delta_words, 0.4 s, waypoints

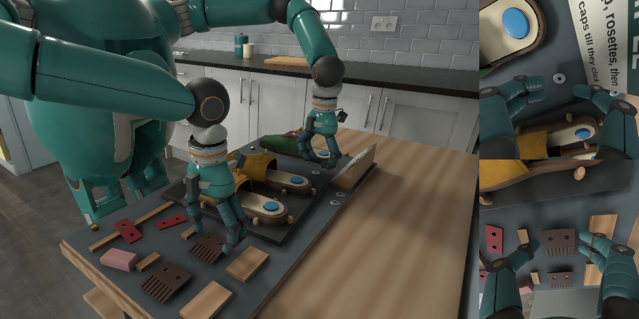R -47 347 430, 2 100 0, 78 -1 -62, 61, tips 0 -40 146, 12 39 146, -12 39 147. L 200 351 714, -1 100 -1, 48 0 -88, 37, tips 0 28 130, 12 -26 130, -12 -26 130. Base. Camera 1192, 0 43 90, 100 0 0

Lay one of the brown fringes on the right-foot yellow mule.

R down 14 tipaway 0 open 1t500500500i500500500m500500500 L right 0 open 1t500500500i500500500m500501500 B500500500
